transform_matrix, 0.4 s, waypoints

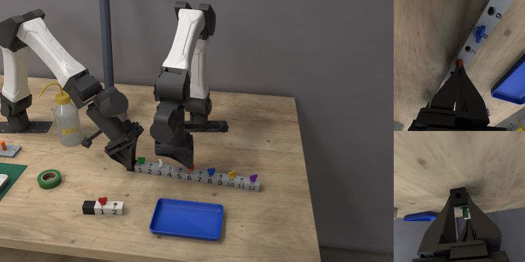R 278 94 20, 15 59 -79, -97 25 0, 25. L 319 270 46, 1 0 -100, 100 3 1, 2. Camera 1117 256 710, -82 3 -57, 3 100 1
right matrix: -0.194 -0.969 0.152 0.278 -0.766 0.247 0.594 0.094 -0.613 -0.001 -0.790 0.020; gripper: 0.025
left matrix: -0.033 0.999 0.005 0.319 0.999 0.033 0.001 0.270 0.001 0.005 -1.000 0.046; gripper: 0.002

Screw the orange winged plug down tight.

right gripper: 0.014
left matrix: 0.061 0.998 0.007 0.319 0.998 -0.061 -0.002 0.270 -0.001 0.007 -1.000 0.046; gripper: 0.000
